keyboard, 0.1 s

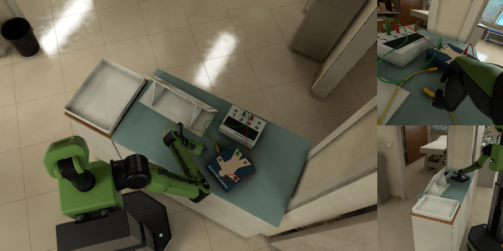R 109 1644 575, 20 94 29, 90 -6 -44, 10, tips 18 29 106, 18 65 108, 6 43 74, -10 40 66. Base. Camera 2526, 3 92 39, 100 -3 0

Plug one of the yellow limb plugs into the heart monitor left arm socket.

-
